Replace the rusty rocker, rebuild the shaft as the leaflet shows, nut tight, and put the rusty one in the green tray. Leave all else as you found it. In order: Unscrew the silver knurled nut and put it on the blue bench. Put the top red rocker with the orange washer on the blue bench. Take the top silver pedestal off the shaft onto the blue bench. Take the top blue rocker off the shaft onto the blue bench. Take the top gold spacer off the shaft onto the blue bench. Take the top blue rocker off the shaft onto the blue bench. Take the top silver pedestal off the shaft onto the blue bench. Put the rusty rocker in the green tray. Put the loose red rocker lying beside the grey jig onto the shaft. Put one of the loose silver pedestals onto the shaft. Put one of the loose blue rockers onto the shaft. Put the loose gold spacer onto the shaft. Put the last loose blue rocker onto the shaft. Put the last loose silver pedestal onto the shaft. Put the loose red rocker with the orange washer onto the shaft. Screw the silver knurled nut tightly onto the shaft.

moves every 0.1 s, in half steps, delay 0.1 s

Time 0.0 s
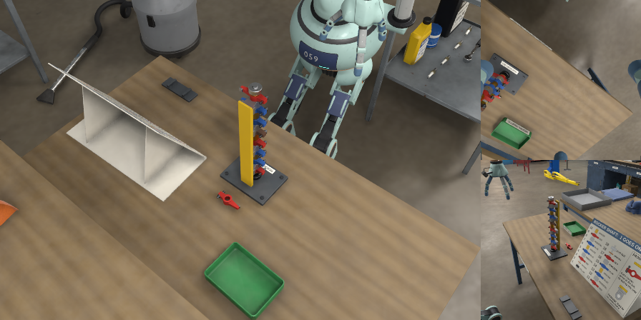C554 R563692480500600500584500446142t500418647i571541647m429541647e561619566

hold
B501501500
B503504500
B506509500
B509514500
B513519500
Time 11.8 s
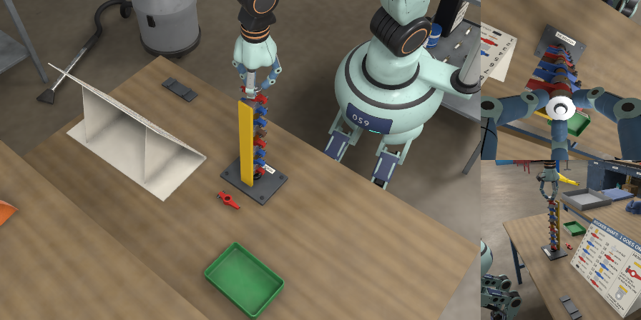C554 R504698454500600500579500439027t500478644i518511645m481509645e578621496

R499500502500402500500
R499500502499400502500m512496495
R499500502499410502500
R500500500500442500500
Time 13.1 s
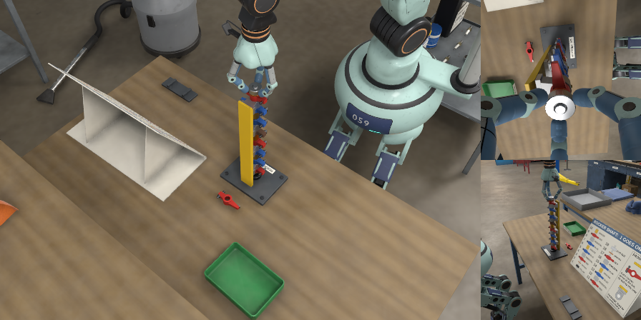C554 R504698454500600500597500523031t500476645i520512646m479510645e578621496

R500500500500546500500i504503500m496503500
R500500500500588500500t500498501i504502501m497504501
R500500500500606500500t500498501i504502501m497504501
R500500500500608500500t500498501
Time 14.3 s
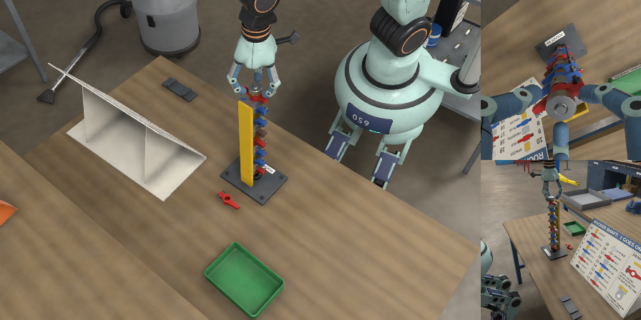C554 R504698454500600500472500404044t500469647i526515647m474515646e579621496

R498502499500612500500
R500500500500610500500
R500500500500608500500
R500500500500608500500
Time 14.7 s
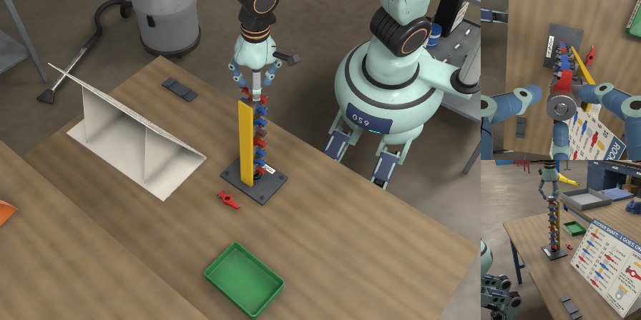C554 R504698454500600500410500457044t500469647i526515647m474515646e578621496

R500500500500608500500
R500500500500610500500
R500500500500610500500
R500500500500610500500
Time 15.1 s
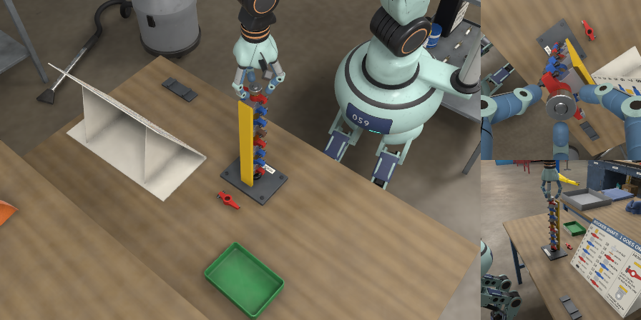C554 R504698454500600500407500536044t500469647i526515647m474515646e578621496

R500500500500610500500
R500500500500608500500
R500500500500610500500
R500500500500610500500
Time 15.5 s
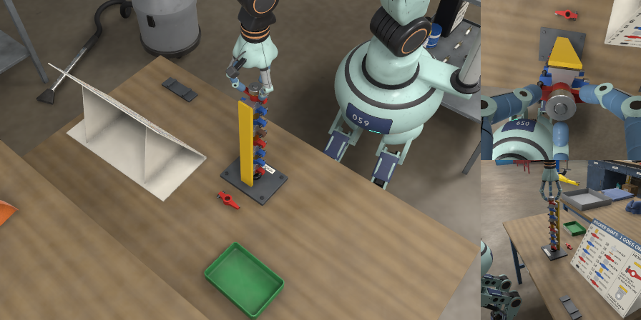C554 R504698454500600500463500593044t500469647i526515647m474515646e578621496

R500500500500608500500
R500500500500610500500
R500500500500608500500
R500500500500602500500
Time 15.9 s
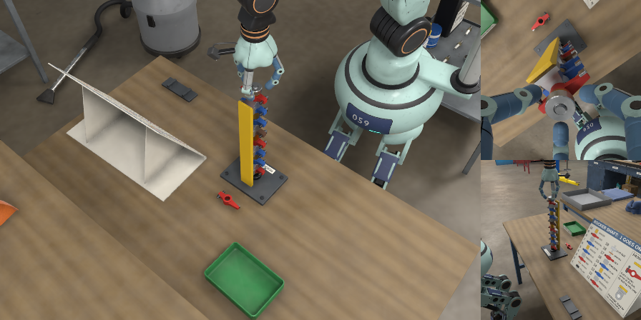C554 R504698454500600500543500590044t500469647i526515647m474515646e578621496

R500500500502566501500
hold
R501500498500502500500
hold
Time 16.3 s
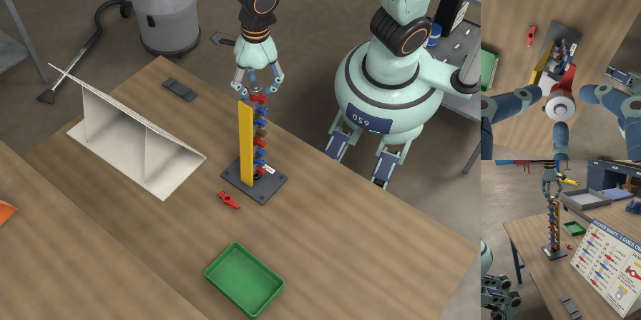C554 R504698454500600500574500567044t500469647i526515647m474515646e578621496

Rt500505500i496497500m504498500
hold
R499500502500498500500t500505500i496498500
Rt500505500i495498500m504498500
R500500500500498500500t500505500i496498500m504498500
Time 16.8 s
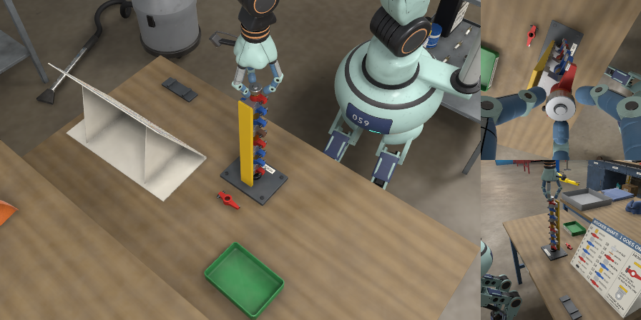C554 R504698454500600500574500568035t500474647i522513647m477513646e578621496

R501500498500498500500t500505500i496497500m504498500
R500500500500498500500t500503500i496497500m504498500
R500500500500498500500t500500499i499500500m504498500
R500500500500490500500t500505498i495497498m504497498
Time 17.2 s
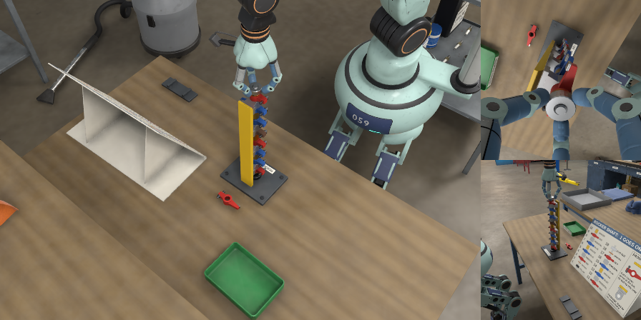C554 R504698454500600500573500569028t500478647i519511647m480512647e578621496

R500500500500452500500t500509496i490494495m509495495
R500500500500412500500m509495495
R500500500500394500500t500509497i490493495m510495496
R502498501500390500500t500510496i489492494m511494495
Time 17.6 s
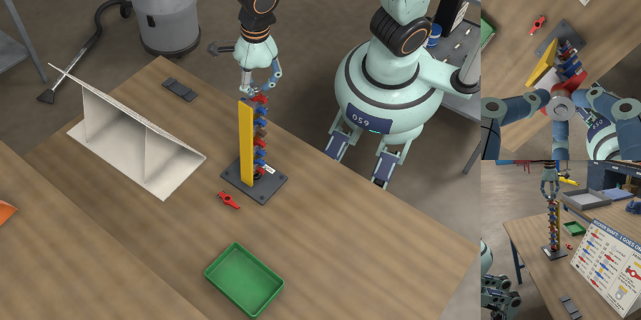C554 R504698454500600500536500593026t500479646i518511647m481511646e578621496

R502498501500390500500i488492493m512494494
R500500500500392500500t500511495i487491493m513493494
R500500500500392500500
R500498500500390500500
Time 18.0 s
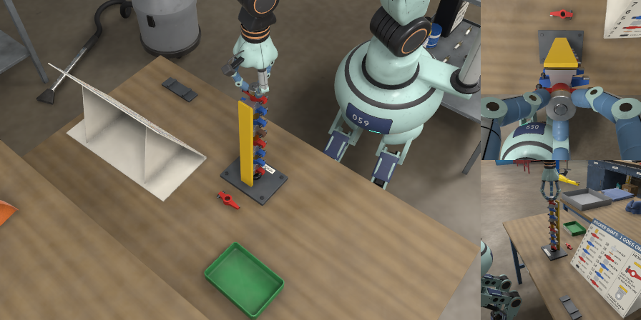C554 R504698454500600500457500590026t500479646i518510646m482511646e578621496

R500498500500388500500
R500498500500388500500
R499498502500392500500
R499498502500390500500
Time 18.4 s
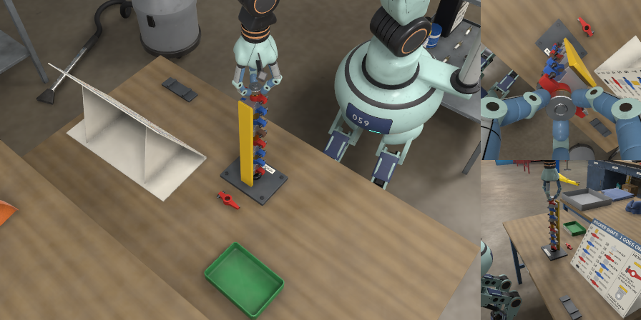C554 R504698454500600500404500529026t500479646i518510646m482511646e578621496

R500498500500390500500
R500500500500392500500
R500500500500390500500
R500498500500390500500
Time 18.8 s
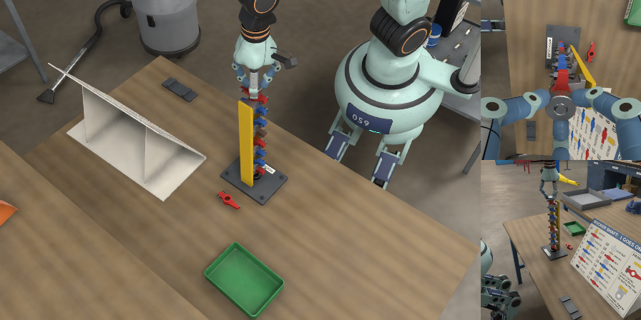C554 R504698454500600500414500449026t500479646i518510646m482511646e578621496

R500498500500392500500
R500500500500392500500
R500500500500390500500
R500498500500390500500
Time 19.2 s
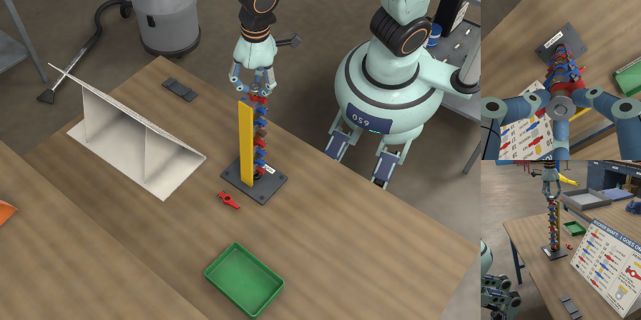C554 R504698454500600500478500402026t500479646i518510646m482511646e578621496

R500498500500390500500
R500500500500390500500
R500500500500390500500
R500498500500390500500
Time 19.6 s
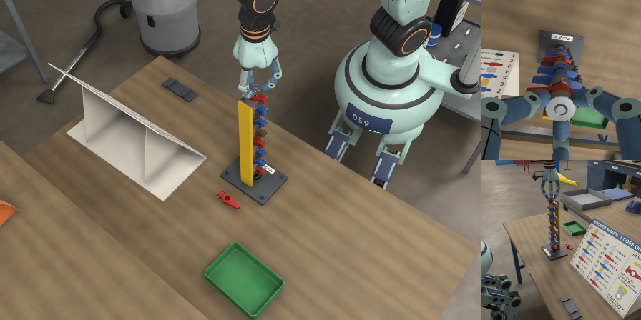C554 R504698454500600500557500418026t500479646i518510646m482511646e578621496

R500498500499390502500
R500500500499390502500
R500498500500390500500
R500498500500396500500
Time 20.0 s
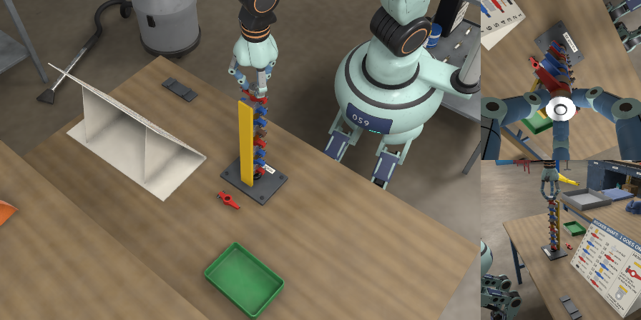C554 R504698454500600500599500486026t500479646i518510646m482511646e578621496

R500500500500436500500
hold
Rt500509497i489492495m511494495
Rt500507498i492493496m508495496
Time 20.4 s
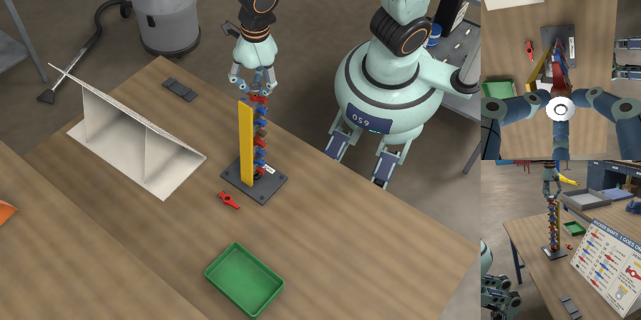C554 R504698454500600500597500525026t500479646i518510646m482511646e578621496

Rt500506498i494495497m506497497
Rt500502499i497498499m502499499
R500500500500508500500t500499500i501501500m499501500
R500500500500548500500t500497500i502502500m498501500
R500500500500588500500t500495500i504503500m496502500
R500500500500606500500t500494499i506504499m494503500
